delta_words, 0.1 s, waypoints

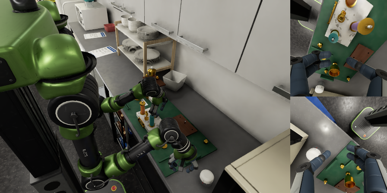R 155 713 397, 0 100 -1, -95 0 30, 40, tips 0 -29 146, 12 28 147, -12 28 147. L 77 698 730, 5 100 -1, 65 -3 76, 33, tips 0 26 130, 12 -24 130, -12 -24 130. Base. Camera 1856, 0 62 78, 100 1 0

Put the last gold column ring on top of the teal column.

R away 1 open 1t500499500i500501500m500501500 L right 16 down 41 near 70 tipnear 2 ccw 1 tipright 2 close 1t500499500i500501500m500500500 B500500500
